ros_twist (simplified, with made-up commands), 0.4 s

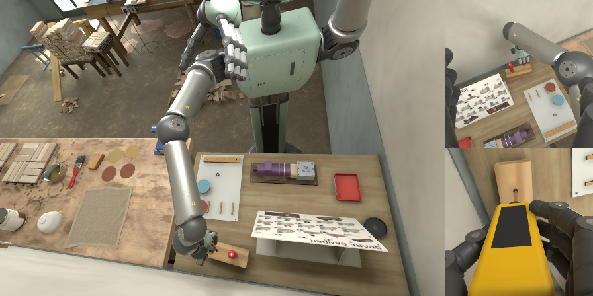R 685 -348 211, -2 1 -100, -94 33 2, 35, tips 0 -31 144, 23 20 146, 0 22 146, -23 19 145. L 389 -188 774, 69 -38 -61, -58 -80 -15, 126, tips 0 76 145, 23 -74 147, 0 -74 147, -23 -74 147. Base. Camera 778 -112 1087, -50 -15 -85, 5 98 -21

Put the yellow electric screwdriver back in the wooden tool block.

right_twist: {linear: {x: 0.000, y: -0.001, z: -0.095}, angular: {x: 0.00, y: 0.00, z: 0.00}}
right_gripper: {position: 0.021}
right_thumb: {thumb_x: 0.000, thumb_y: 0.000, thumb_z: 0.000}
right_index: {index_x: 0.000, index_y: 0.000, index_z: 0.000}
right_middle: {middle_x: 0.000, middle_y: 0.000, middle_z: 0.000}
right_ring: {ring_x: 0.000, ring_y: 0.000, ring_z: 0.000}
left_twist: {linear: {x: 0.000, y: -0.001, z: 0.000}, angular: {x: 0.00, y: 0.00, z: 0.00}}
left_gripper: {position: 0.126}
left_thumb: {thumb_x: 0.000, thumb_y: 0.000, thumb_z: 0.000}
left_index: {index_x: 0.000, index_y: 0.000, index_z: 0.000}
left_middle: {middle_x: 0.000, middle_y: 0.000, middle_z: 0.000}
left_ring: {ring_x: 0.000, ring_y: 0.000, ring_z: 0.000}
cmd_vel: {linear: {x: 0.000, y: 0.000}, angular: {z: 0.000}}
